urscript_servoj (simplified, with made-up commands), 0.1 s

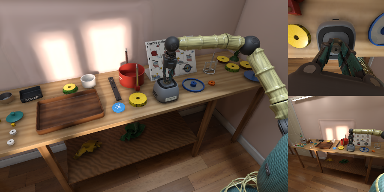R joints 138 44 48 82 -57 -90 -83, 800 -380 157, 1 0 -100, -95 -32 -1, 25. Torso joints 399. Base. Camera 687 601 816, 20 -74 -65, -96 -28 2
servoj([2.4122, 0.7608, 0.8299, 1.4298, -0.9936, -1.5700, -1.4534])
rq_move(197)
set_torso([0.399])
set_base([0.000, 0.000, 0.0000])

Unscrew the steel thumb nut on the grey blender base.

servoj([2.3721, 0.7899, 0.9050, 1.4348, -1.0414, -1.5981, -1.8932])
rq_move(219)
set_torso([0.401])
set_base([0.000, 0.000, 0.0001])
